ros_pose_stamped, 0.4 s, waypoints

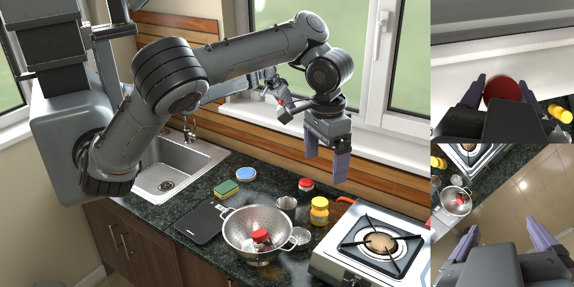R 473 -402 597, 0 0 -100, 0 -100 0, 94. L 805 381 324, 48 8 -87, 15 -99 0, 65. Camera 64 -1001 1092, 24 82 -51, 94 -34 -10
right_pose: {position: {x: 0.4734, y: -0.4021, z: 0.5966}, orientation: {x: 1.000, y: 0.000, z: 0.000, w: 0.000}}
right_gripper: {position: 0.0940}
left_pose: {position: {x: 0.8055, y: 0.3808, z: 0.3237}, orientation: {x: -0.965, y: -0.072, z: -0.250, w: 0.021}}
left_gripper: {position: 0.0647}

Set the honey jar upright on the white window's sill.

right_pose: {position: {x: 0.4735, y: -0.4022, z: 0.5967}, orientation: {x: 1.000, y: 0.000, z: 0.000, w: 0.000}}
left_pose: {position: {x: 0.8056, y: 0.3807, z: 0.3181}, orientation: {x: -0.965, y: -0.072, z: -0.250, w: 0.020}}
left_gripper: {position: 0.0549}
